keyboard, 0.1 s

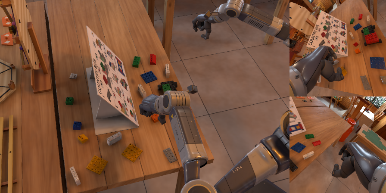R 251 921 1141, -18 98 -10, -50 0 87, 21, tips 16 22 106, 17 72 107, 6 44 75, -10 40 67, -22 39 59. L 35 927 677, 0 100 -1, 61 0 -79, 21, tips 16 -21 106, 17 -72 108, 6 -43 74, -10 -40 66, -22 -39 60. Base. Camera 1129, 0 77 64, 100 0 0

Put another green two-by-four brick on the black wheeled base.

B 17 -19 3.1
